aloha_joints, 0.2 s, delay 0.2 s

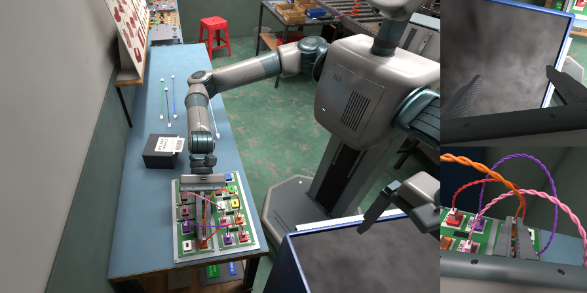R joints 74 26 -83 97 -112 35 -3, 700 101 862, 36 76 -54, 93 -32 17, 8. L joints 128 68 -101 117 -66 106 -130, 452 400 1063, 0 0 -100, 0 -100 0, 128. Torso joints 591. Base. Camera 805 403 1509, -33 -63 -70, -88 47 -1
[2.242, 1.192, -1.756, 2.034, -1.149, 1.851, -2.262, 1.00, 1.296, 0.457, -1.442, 1.690, -1.952, 0.611, -0.048, 0.06, 0.591, 0.000, 0.000, 0.000]

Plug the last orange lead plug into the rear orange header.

[2.241, 1.191, -1.756, 2.033, -1.150, 1.850, -2.263, 1.00, 1.291, 0.459, -1.447, 1.685, -1.921, 0.618, -0.056, 0.00, 0.591, 0.000, 0.000, 0.001]
